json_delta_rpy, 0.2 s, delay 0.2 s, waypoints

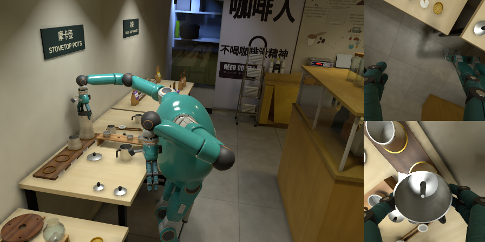R 551 -387 1028, 1 0 -100, 57 -82 1, 82, tips 0 -53 145, 12 46 146, -12 46 146. L 200 488 1111, 0 1 -100, 3 -100 -1, 126, tips 0 75 145, 12 -74 147, -12 -74 147. Base. Camera 289 1392 1734, -20 -90 -39, -98 20 5

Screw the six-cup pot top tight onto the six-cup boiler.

{"right": {"position": {"x": 0.7, "y": 0.2, "z": 0.6}, "rotation": {"roll": 0.1, "pitch": 0.1, "yaw": 0.1}, "grip": 0.71, "thumb": {"thumb_x": 0.0, "thumb_y": -4.6, "thumb_z": -0.1}, "index": {"index_x": 0.0, "index_y": 4.5, "index_z": 0.2}, "middle": {"middle_x": 0.0, "middle_y": 4.4, "middle_z": 0.2}}, "left": {"position": {"x": 0.8, "y": 0.1, "z": -0.6}, "rotation": {"roll": 0.0, "pitch": 0.1, "yaw": 0.0}}, "base": {"forward": 0.0, "left": 0.4, "turn_left": 0.0}}
